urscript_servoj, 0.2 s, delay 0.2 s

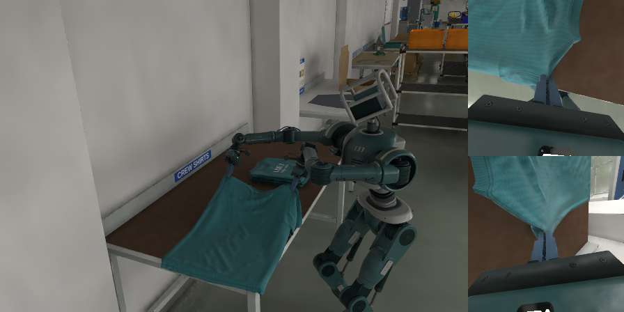R joints 70 59 -63 66 -73 66 -140, 606 -384 966, 44 49 -75, 50 56 66, 3. L joints 92 -9 -91 101 -108 90 67, 341 -144 960, 33 -9 -94, -66 -74 -16, 3. Torso joints 379. Base. Camera 1043 1480 1829, -23 -90 -37, -96 26 -5
servoj([1.2182, 1.0377, -1.0937, 1.1561, -1.2705, 1.1529, -2.4401]) # right
rq_move(249) # right
servoj([1.6127, -0.1495, -1.5937, 1.7616, -1.8836, 1.5641, 1.1631]) # left
rq_move(248) # left
set_torso([0.379])
set_base([0.000, 0.000, 0.0000])

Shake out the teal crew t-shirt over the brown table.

servoj([1.2241, 1.0230, -1.0956, 1.1479, -1.2777, 1.1511, -2.4339]) # right
rq_move(255) # right
servoj([1.6131, -0.1347, -1.5942, 1.7676, -1.8842, 1.5616, 1.1548]) # left
rq_move(243) # left
set_base([-0.002, -0.002, -0.0018])
